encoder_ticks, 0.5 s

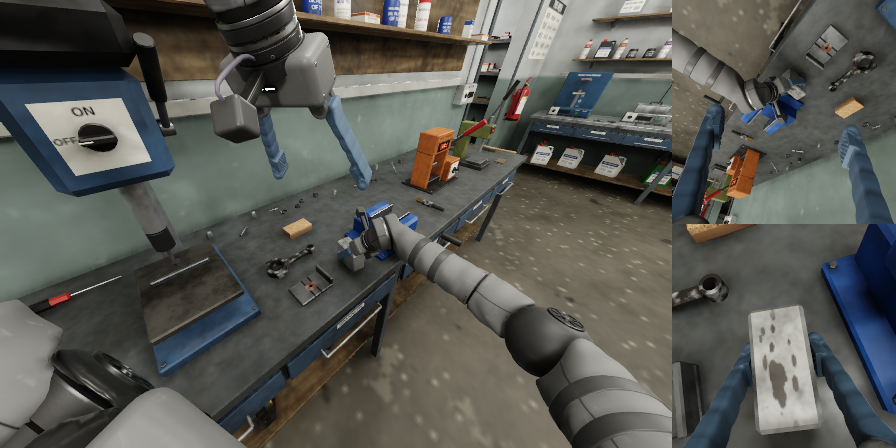R joints 72 -7 -81 57 -130 58 -10, 647 252 45, 34 54 -77, 85 -52 1, 49. L joints 6 142 40 123 159 -82 81, 375 200 451, 45 -2 -89, -6 100 -5, 124. Head 26 35. Camera 100 38 583, 73 35 -58, 44 -90 0
2871,1968,1125,2698,566,2711,1936,49,2112,3669,2499,3448,3857,1111,2974,124,2342,2451

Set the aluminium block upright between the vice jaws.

2904,1973,1043,2823,308,2831,2390,40,2113,3669,2499,3449,3858,1111,2975,124,2342,2451
